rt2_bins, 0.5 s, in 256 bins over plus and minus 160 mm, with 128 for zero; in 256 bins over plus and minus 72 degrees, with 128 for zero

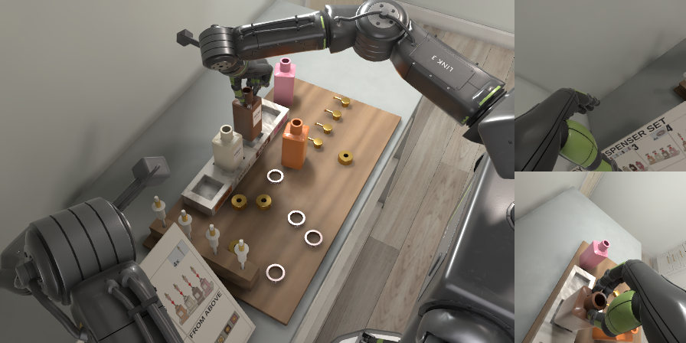R 595 -233 187, -1 0 -100, -6 -100 0, 20, tips 15 29 124, 24 65 126, 7 64 125, -10 43 56, -22 42 50. L 467 355 411, 0 0 -100, -100 0 0, 96, tips 15 12 123, 21 -106 124, 4 -106 125, -13 -107 122, -28 -104 102. Base. Camera 158 455 920, 32 -54 -78, -86 -51 -1

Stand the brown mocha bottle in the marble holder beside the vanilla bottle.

0 127 127 122 126 126 128 241 128 128 128 128 128 128 128 128 128 128 128 128 128 128 128 128 128 128 128 128 128 0 128 128 128 128 128 128 128 128 128 128 128 128 128 128 128 128 128 128
